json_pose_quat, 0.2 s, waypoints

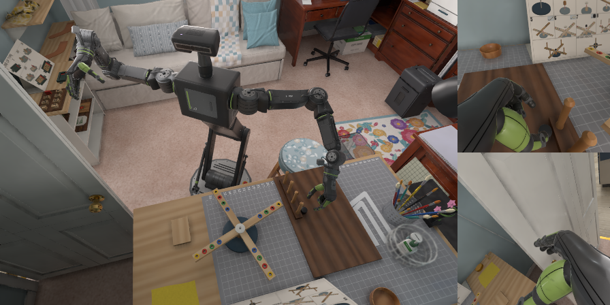R 370 -335 1387, 40 77 -49, 84 -52 -13, 96, tips 15 -12 123, 21 106 124, 4 106 125, -13 107 122, -28 104 102. L 290 629 969, 38 -45 -81, -76 -65 0, 27, tips 15 -17 124, 15 -76 125, 6 -44 74, -10 -40 66, -21 -39 60. Base. Camera 854 493 1970, -54 -26 -80, -39 92 -3
{"right": {"position": [0.370, -0.335, 1.387], "rotation": [0.292, -0.769, -0.392, -0.412], "gripper": 0.096, "thumb": [0.015, -0.012, 0.123], "index": [0.021, 0.106, 0.124], "middle": [0.004, 0.106, 0.125], "ring": [-0.013, 0.107, 0.122], "little": [-0.028, 0.104, 0.102]}, "left": {"position": [0.290, 0.629, 0.969], "rotation": [0.129, 0.864, -0.397, 0.282], "gripper": 0.027, "thumb": [0.015, -0.017, 0.124], "index": [0.015, -0.076, 0.125], "middle": [0.006, -0.044, 0.074], "ring": [-0.010, -0.040, 0.066], "little": [-0.021, -0.039, 0.060]}, "base": [0.000, 0.000, 0.000]}

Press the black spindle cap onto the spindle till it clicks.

{"left": {"position": [0.280, 0.641, 0.946], "rotation": [0.138, 0.849, -0.423, 0.286], "gripper": 0.028, "middle": [0.006, -0.044, 0.075], "ring": [-0.010, -0.041, 0.066]}}
